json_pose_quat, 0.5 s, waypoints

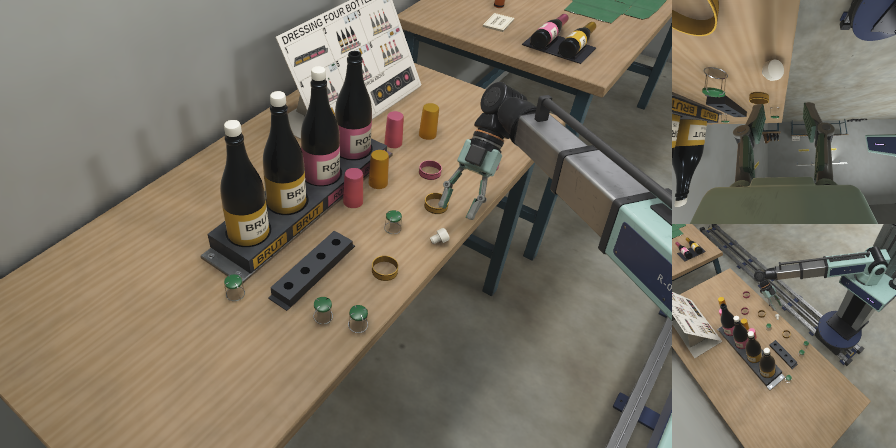R 615 -264 93, -5 68 -73, -100 -7 0, 50. Camera 263 581 911, 44 -56 -70, -78 -62 0
{"arm": {"position": [0.615, -0.264, 0.093], "rotation": [0.252, -0.678, 0.635, 0.270], "gripper": 0.050}}

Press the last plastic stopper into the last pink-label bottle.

{"arm": {"position": [0.607, -0.285, 0.048], "rotation": [0.431, -0.435, 0.750, 0.251]}}
